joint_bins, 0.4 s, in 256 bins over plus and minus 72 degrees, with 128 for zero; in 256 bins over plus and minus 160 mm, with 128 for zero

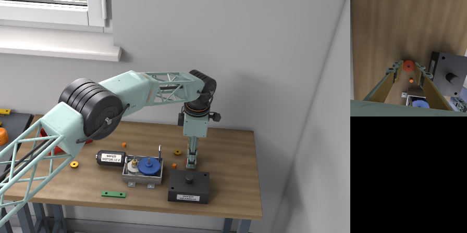R joints 38 69 47 0 64 52, 873 -651 37, 0 0 -100, -100 -1 0, 41. Torso joints 143. Camera -290 -601 1237, 76 1 -65, 6 -100 5

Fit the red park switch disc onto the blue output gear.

125 113 148 128 123 131 46 128
